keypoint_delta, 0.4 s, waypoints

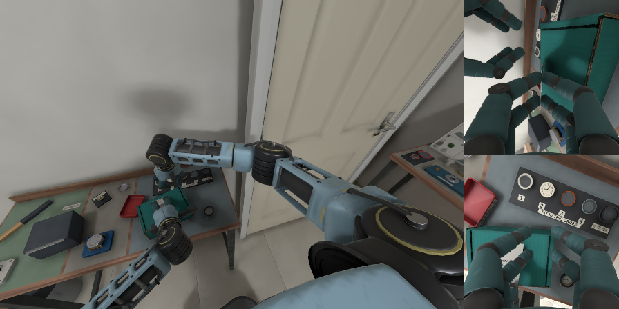R -240 535 403, -18 96 23, 79 0 61, 24, tips 18 -20 131, 19 20 131, -19 20 131, -19 -20 131. L -243 550 299, -48 50 72, 27 87 -42, 0, tips 19 6 130, 19 -6 130, -19 -8 130, -19 4 130. Base. Camera 1519, 0 70 72, 100 0 0

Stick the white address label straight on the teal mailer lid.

R449529461497501498505501503t500500500i500500500m500500500r500500500 L499518503501499500501499500t500493496i500515493m500513493r500486493
